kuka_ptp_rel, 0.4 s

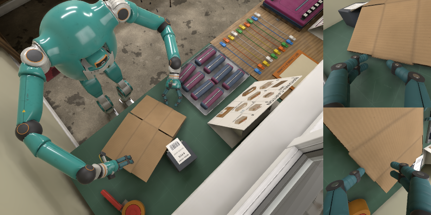R joints 91 60 -69 61 117 -67 -66, 651 -231 99, 12 51 -85, 16 84 53, 58, tips 0 -37 146, 12 38 146, -12 38 146. L joints 29 51 -17 108 69 -41 52, 538 187 20, 56 -62 -55, -81 -55 -21, 41, tips 0 30 146, 12 -28 147, -12 -28 147. Torso joints 420. Base. Camera 864 -148 1096, -30 23 -93, 66 75 -2

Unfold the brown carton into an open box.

R: PTP_REL {A1 4.74, A2 9.20, A3 -0.96, A4 19.07, A5 -1.86, A6 3.22, A7 17.65}
R: GRIP(54.3)
R: SET_thumb({thumb_x 0.0, thumb_y -1.1, thumb_z -0.3})
L: PTP_REL {A1 3.38, A2 -0.35, A3 -2.14, A4 -2.79, A5 5.03, A6 -1.23, A7 -5.89}
L: GRIP(46.8)
